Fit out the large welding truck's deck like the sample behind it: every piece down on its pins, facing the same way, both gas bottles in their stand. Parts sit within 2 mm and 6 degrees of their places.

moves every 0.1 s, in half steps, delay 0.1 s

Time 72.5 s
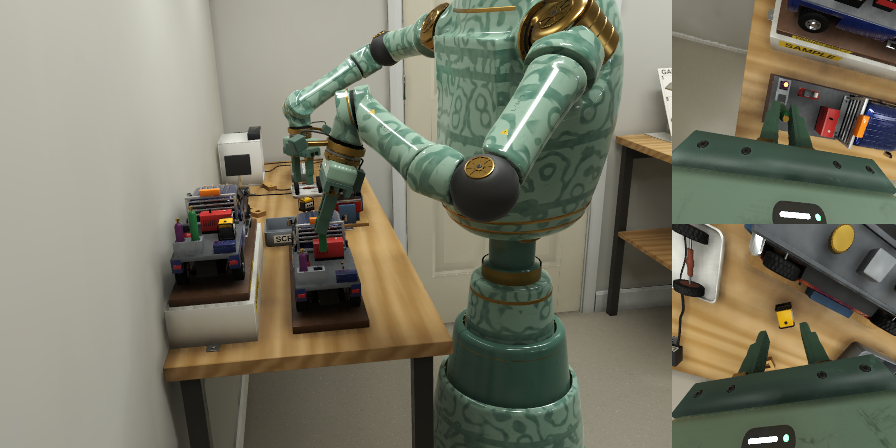C519 R471617681500600500568500427043e533526688 L487591508466594498491499600013e548559453

R501552498500506500500 L485534498500498500500
R501554498502506501500 L489530498
R500550500502502501496 L496522500
R502540501 L500518500
R500526500 L501516498
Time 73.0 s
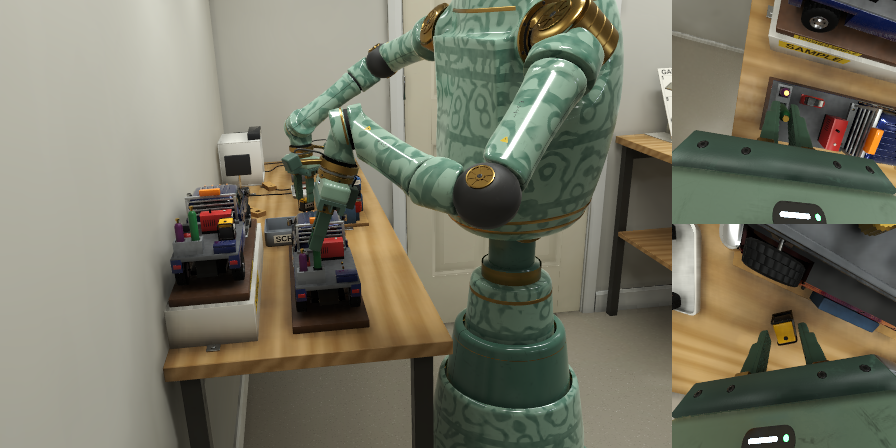C519 R471630681500600500566500425039e530534685 L484598507466594498490499600013e549562455

R500514500 L501514498
R501506498499500502485 L501514498
L500512500
R500500500 L502508501
L502504501
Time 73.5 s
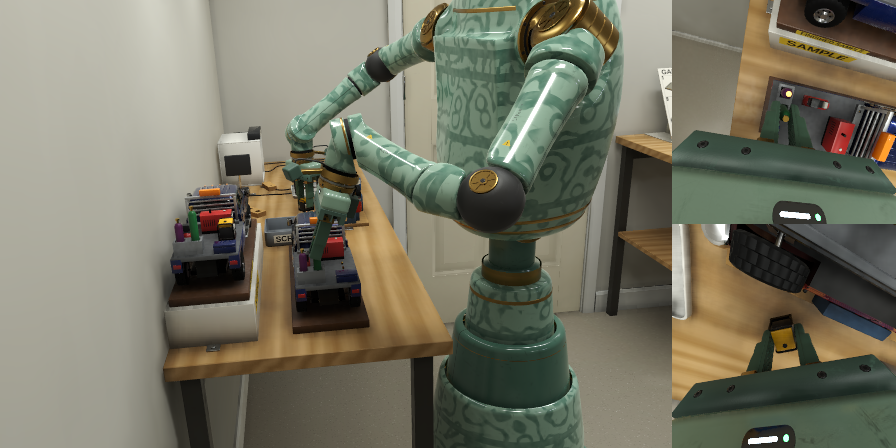C519 R471632681500600500566500425029e530535684 L484602507466594498490499600013e550564455

hold
hold
R500496500 L500498500500500500512
R500490500 L500494500e500504504
R500476500 L500492500
R502462494 L503494499
